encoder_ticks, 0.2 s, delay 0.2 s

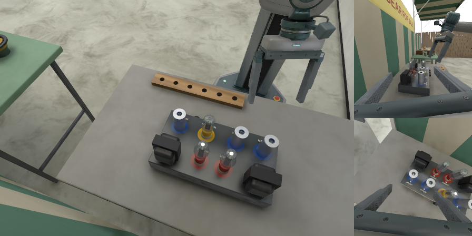R joints 105 17 -97 108 -99 73 -113, 612 51 241, 37 18 -91, 44 -90 0, 128. L joints 32 40 4 83 117 -83 125, 660 340 253, 32 -94 -7, -94 -33 11, 128. Torso joints 647. Base. Camera 1045 -39 701, -47 -25 -85, -44 90 -2
3248,2240,946,3271,922,2880,767,128,2408,2499,2096,2987,3374,1101,3475,128,647,0,0,2048

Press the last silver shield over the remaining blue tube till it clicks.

done
